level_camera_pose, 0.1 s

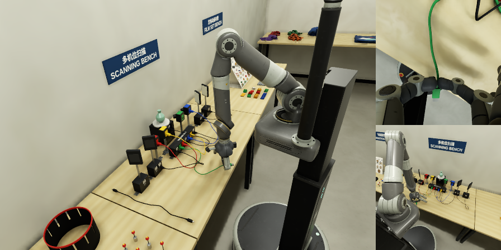R 135 910 1015, 3 100 4, -11 -3 99, 0, tips 0 -14 158, 30 117 164, 0 8 160, -30 117 163. Base. Camera 956, -4 52 85, 100 8 0
R534727504503600504489497599000t500500500i500500500m500500500r500500500 B500500500

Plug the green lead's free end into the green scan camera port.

R539726515502600504465497593000t500503499m500495497
